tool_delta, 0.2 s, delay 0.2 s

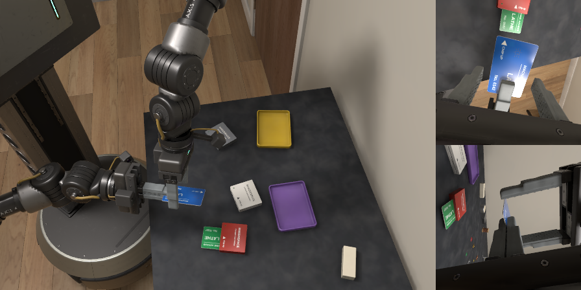R -135 821 451, 99 -1 -17, 5 -94 34, 0. L -119 810 453, -6 94 -34, -16 -34 -93, 73. Camera 955, -3 82 58, 100 4 0

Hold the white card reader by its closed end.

R500500500 L565482489506500491511
